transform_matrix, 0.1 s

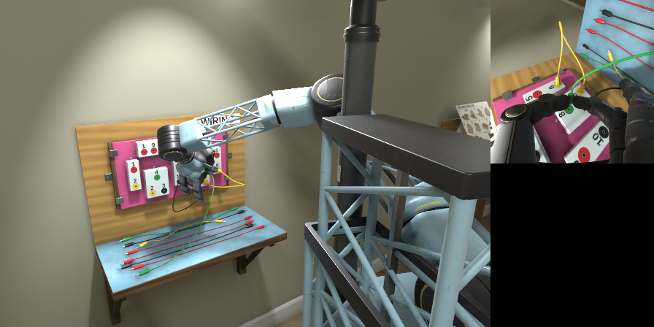R -324 789 964, 37 72 -58, -55 -34 -76, 4, tips 0 -16 159, 30 93 177, 0 11 162, -30 94 177. Base. Camera -375 -359 1342, 16 94 -29, 98 -17 -1
matrix: 0.751 -0.549 0.367 -0.324 -0.601 -0.339 0.723 0.789 -0.272 -0.764 -0.585 0.964; gripper: 0.004; thumb: 0.000 -0.016 0.159; index: 0.030 0.093 0.177; middle: 0.000 0.011 0.162; ring: -0.030 0.094 0.177
base: 0.000 0.000 0.000

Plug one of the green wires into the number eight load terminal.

matrix: 0.751 -0.549 0.367 -0.331 -0.601 -0.338 0.724 0.800 -0.274 -0.765 -0.584 0.967; gripper: 0.000; thumb: 0.000 -0.007 0.154; index: 0.030 0.094 0.176; middle: 0.000 -0.004 0.153; ring: -0.030 0.095 0.177
